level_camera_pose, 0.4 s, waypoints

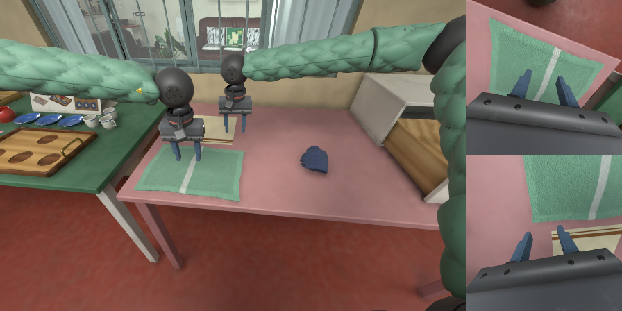R 7 371 579, 1 100 0, -100 1 -1, 50. L -137 365 417, -1 100 0, -100 -1 0, 50. Base. Camera 493, 0 66 76, 100 0 0
R502593395501600500400501499050 L466591354499600500400499500050 B500500500

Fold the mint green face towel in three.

R509606392499600500401499514050 L500606344499600500401499514050
